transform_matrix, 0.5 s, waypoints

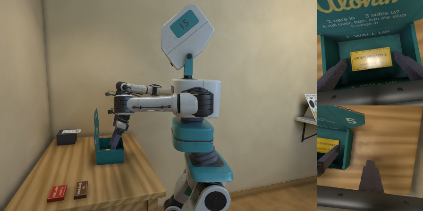R 504 -275 141, 17 4 -98, 25 -97 0, 0. L 482 -85 52, 36 9 -93, 25 -97 0, 128. Base. Camera 211 947 468, 0 -99 -16, -100 -1 2
right matrix: 0.953 0.248 0.173 0.504 0.244 -0.969 0.040 -0.275 0.177 0.004 -0.984 0.141; gripper: 0.000
left matrix: 0.896 0.255 0.365 0.482 0.237 -0.967 0.094 -0.085 0.377 0.002 -0.926 0.052; gripper: 0.128
base: 0.000 0.000 0.000

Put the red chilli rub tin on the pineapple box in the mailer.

right matrix: 0.953 0.247 0.173 0.504 0.244 -0.969 0.039 -0.275 0.177 0.005 -0.984 0.141
left matrix: 0.902 0.259 0.346 0.462 0.243 -0.966 0.091 -0.007 0.357 0.002 -0.934 0.108
